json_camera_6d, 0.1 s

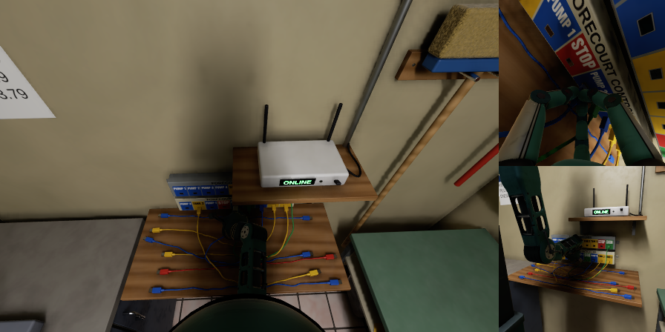R -54 187 875, -3 -25 97, 86 -50 -10, 5, tips 0 -14 151, 2 1 150, -14 8 150. Base. Camera 1733, 0 -69 -73
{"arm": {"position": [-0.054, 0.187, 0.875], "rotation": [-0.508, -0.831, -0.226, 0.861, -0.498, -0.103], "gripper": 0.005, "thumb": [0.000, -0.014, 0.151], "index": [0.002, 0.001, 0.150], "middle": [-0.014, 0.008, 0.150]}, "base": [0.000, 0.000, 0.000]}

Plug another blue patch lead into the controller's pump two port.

{"arm": {"position": [-0.053, 0.190, 0.872], "rotation": [-0.509, -0.829, -0.231, 0.860, -0.499, -0.105], "gripper": 0.000, "thumb": [-0.001, 0.007, 0.138], "index": [-0.005, -0.005, 0.146], "middle": [0.006, -0.011, 0.135]}, "base": [0.000, 0.000, 0.000]}
